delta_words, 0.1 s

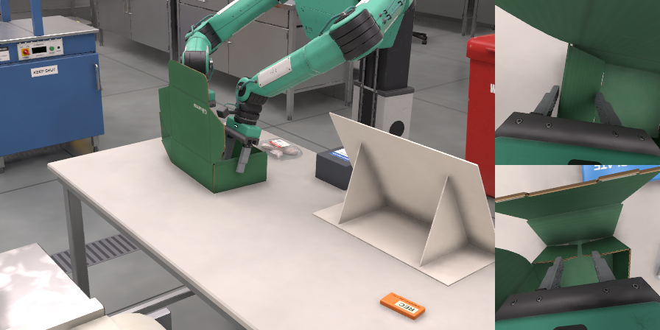R -150 668 1900, -1 100 0, 84 1 54, 52. L -33 695 1704, -25 96 -15, -53 -1 85, 65. Base. Camera 759, 0 38 93, 100 -1 0

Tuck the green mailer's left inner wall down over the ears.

R right 1 down 8 away 2 tipaway 0 open 1 L near 1 tipaway 0 B500500500
